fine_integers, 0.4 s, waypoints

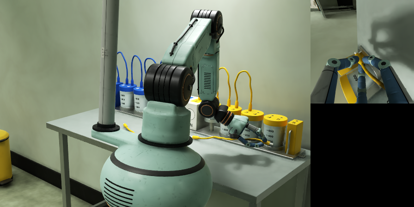R 521 -42 70, 42 -75 -52, 41 66 -62, 8, tips 0 -17 144, 9 3 145, -9 3 145. Base. Camera -970 -802 676, 72 64 -27, 67 -75 0
52051,-4243,7009,2775,23057,-10565,829,0,-1722,14440,926,336,14550,-872,341,14468,0,0,0

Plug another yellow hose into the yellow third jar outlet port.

51026,-2437,12624,5980,22720,-8506,1846,0,395,13269,-2082,-1245,12051,1983,-1122,12102,-8,12,0
